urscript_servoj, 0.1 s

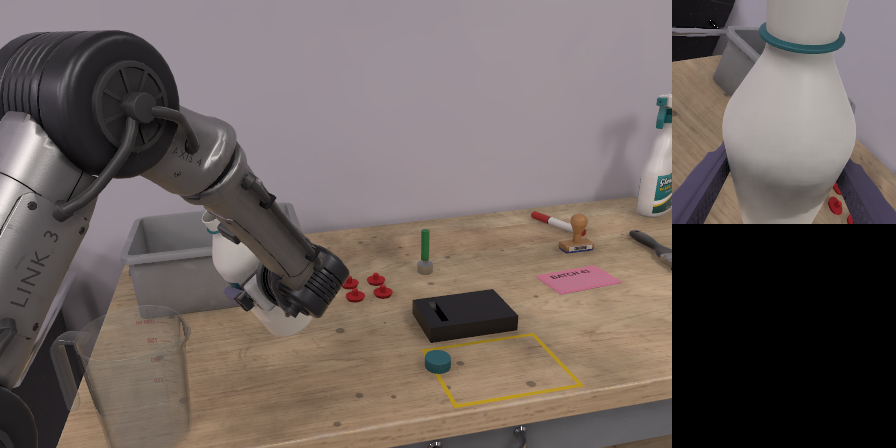R joints 41 -3 38 106 104 52 10, 463 -162 151, 91 22 -35, 38 -78 49, 77. Camera -249 -156 487, 92 -15 -36, -18 -98 -5
servoj([0.7145, -0.0573, 0.6587, 1.8453, 1.8199, 0.8995, 0.1698])
rq_move(10)

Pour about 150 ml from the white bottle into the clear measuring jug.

servoj([0.6959, -0.0873, 0.7111, 1.8432, 1.8421, 0.9268, -0.0062])
rq_move(45)
